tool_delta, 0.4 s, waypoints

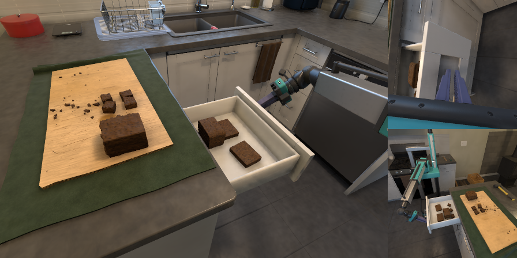R 281 556 724, -77 63 -11, 59 77 25, 10. Camera 601, 1 68 73, 100 -2 0

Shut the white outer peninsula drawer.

R499496506500500500490
